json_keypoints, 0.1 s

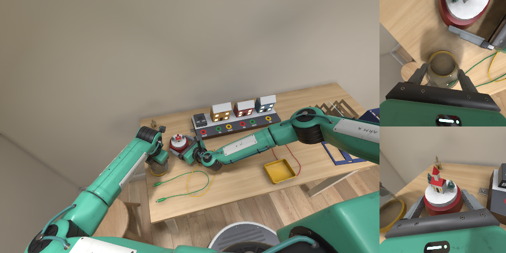R 615 256 21, 78 50 -38, 54 -84 0, 96. L 526 375 48, 1 0 -100, -71 -70 0, 80. Base. Camera 135 318 817, 58 -14 -81, -25 -97 -1
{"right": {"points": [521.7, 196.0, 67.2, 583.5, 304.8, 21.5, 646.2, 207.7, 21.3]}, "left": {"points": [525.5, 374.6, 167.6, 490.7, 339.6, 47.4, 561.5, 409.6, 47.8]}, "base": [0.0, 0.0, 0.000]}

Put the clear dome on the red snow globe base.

{"right": {"points": [521.6, 196.1, 67.2, 586.1, 300.7, 21.3, 643.6, 211.7, 21.6]}, "left": {"points": [525.0, 374.1, 170.3, 493.8, 342.1, 49.8, 558.7, 407.4, 50.8]}, "base": [0.1, 0.0, 0.000]}
